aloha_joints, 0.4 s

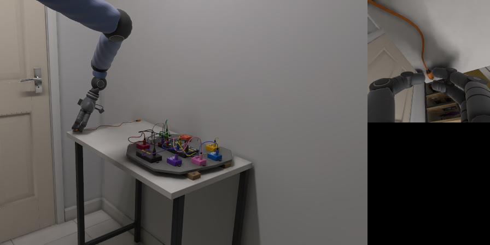R joints 73 12 -107 62 -67 22 -82, 754 30 829, -38 25 -89, -71 -69 11, 14, tips 0 -19 159, 15 17 159, -15 17 160. Torso joints 913. Base. Camera -452 -1096 1335, 88 39 -27, 42 -91 6
[1.283, 0.216, -1.874, 1.081, -1.166, 0.386, -1.436, 0.09, 0.000, -0.019, 0.159, 0.015, 0.017, 0.159, -0.015, 0.017, 0.160, 0.913, 0.000, 0.000, 0.000]

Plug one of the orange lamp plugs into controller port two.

[1.279, 0.214, -1.876, 1.076, -1.161, 0.384, -1.439, 0.05, 0.000, -0.014, 0.159, 0.015, 0.013, 0.160, -0.015, 0.012, 0.160, 0.913, 0.000, 0.000, 0.000]
